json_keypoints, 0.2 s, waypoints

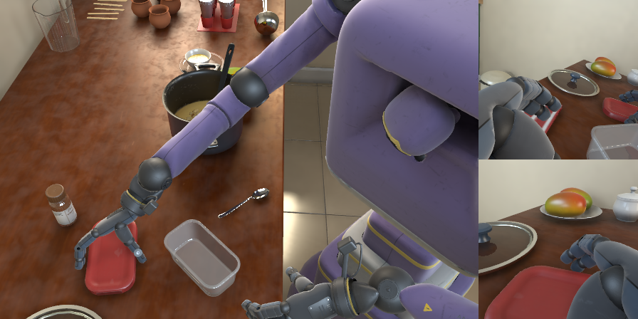R 652 -333 769, 40 50 -77, 83 -56 6, 83, tips 17 -23 98, 26 102 100, 7 102 100. L 481 -38 864, 5 -82 -58, -100 -6 0, 83, tips 17 11 104, 26 -92 107, 7 -92 107. Camera 768 208 1597, -45 -52 -73, -76 65 0
{"right": {"points": [603.9, -392.8, 861.3, 609.1, -304.3, 765.5, 694.0, -361.6, 772.1], "thumb": [17.1, -23.0, 97.8], "index": [26.3, 102.1, 100.1], "middle": [7.2, 102.1, 100.1]}, "left": {"points": [475.2, 60.3, 933.5, 429.9, -40.7, 864.3, 532.4, -34.7, 864.6], "thumb": [16.9, 11.2, 104.1], "index": [26.3, -91.9, 106.6], "middle": [7.2, -91.9, 106.6]}}

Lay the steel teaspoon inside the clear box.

{"right": {"points": [603.9, -392.8, 861.4, 609.1, -304.3, 765.6, 693.9, -361.6, 772.2], "thumb": [17.1, -25.5, 95.6], "index": [26.3, 105.5, 97.5], "middle": [7.2, 105.8, 97.9]}, "left": {"points": [475.5, 60.2, 933.1, 430.3, -40.9, 863.9, 532.7, -34.9, 864.3], "thumb": [17.0, 11.3, 104.2], "index": [26.3, -92.3, 106.6], "middle": [7.2, -92.3, 106.6]}}
